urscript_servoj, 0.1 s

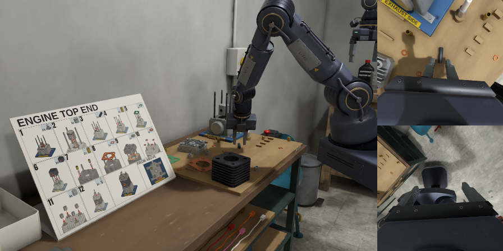R joints -14 5 20 99 -18 88 36, 340 -125 1210, 0 0 -100, 0 -100 0, 110. L joints 73 28 34 118 -33 20 -43, 363 413 895, 31 -14 -94, -40 -92 0, 28. Torso joints 577. Base. Camera -724 959 1298, 92 -28 -27, -29 -96 0
servoj([-0.2434, 0.0871, 0.3432, 1.7350, -0.3182, 1.5288, 0.6352]) # right
rq_move(0) # right
servoj([1.2775, 0.4892, 0.5950, 2.0580, -0.5698, 0.3424, -0.7517]) # left
rq_move(191) # left
set_torso([0.577])
set_base([0.000, 0.000, 0.0000])

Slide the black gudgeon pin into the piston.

servoj([1.2409, 0.5303, 0.5378, 2.0519, -0.6069, 0.2997, -0.7312]) # left
set_base([0.000, 0.000, -0.0003])
